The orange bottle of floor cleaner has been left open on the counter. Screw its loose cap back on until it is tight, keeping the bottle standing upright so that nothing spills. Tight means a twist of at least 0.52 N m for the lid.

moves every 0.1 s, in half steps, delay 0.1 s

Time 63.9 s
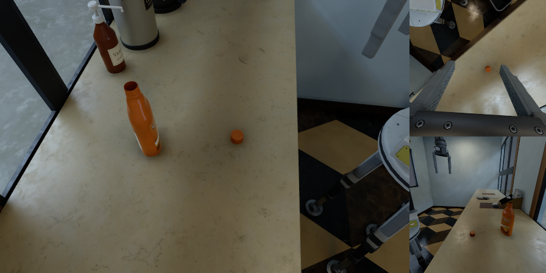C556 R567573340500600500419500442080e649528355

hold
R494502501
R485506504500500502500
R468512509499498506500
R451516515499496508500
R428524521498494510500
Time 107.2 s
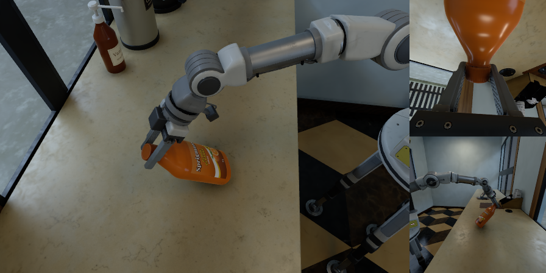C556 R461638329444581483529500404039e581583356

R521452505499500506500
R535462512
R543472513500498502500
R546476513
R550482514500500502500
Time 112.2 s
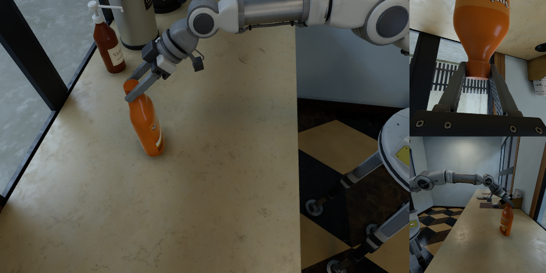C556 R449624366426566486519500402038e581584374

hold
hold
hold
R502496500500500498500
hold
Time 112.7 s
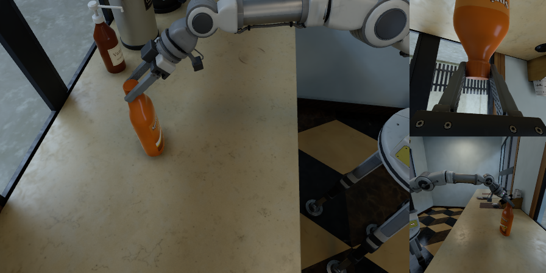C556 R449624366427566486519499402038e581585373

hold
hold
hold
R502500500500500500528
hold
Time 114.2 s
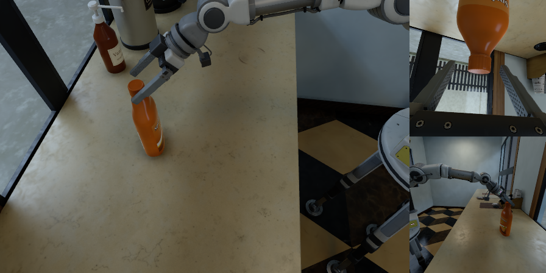C556 R456618367425564486519500402080e589571378

R555440509
R549446508
R536460504
R524474504
R512486502
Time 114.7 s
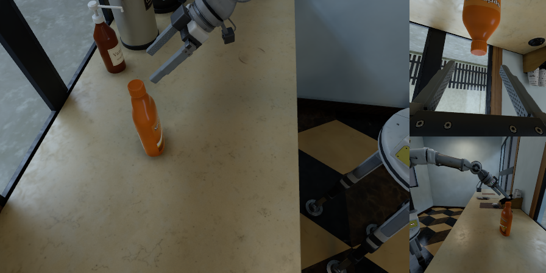C556 R467606369425564486519500402080e599558380

hold
hold
R500500500
hold
hold
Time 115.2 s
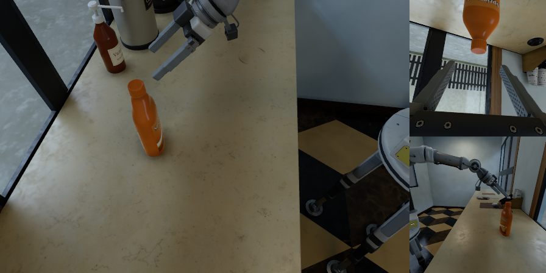C556 R468605369425565486519500402080e600557380

hold
hold
hold
hold
hold
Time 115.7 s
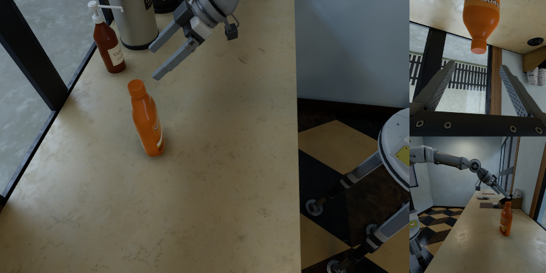C556 R468605369425565486519500402080e600557380

hold
hold
hold
hold
hold
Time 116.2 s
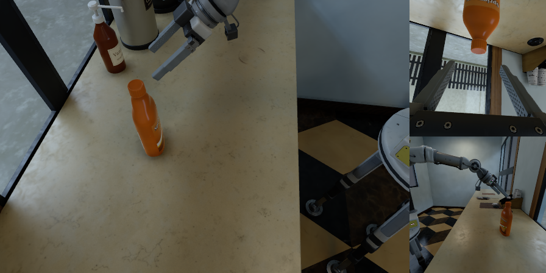C556 R468605369425565486519500402080e600557380

done
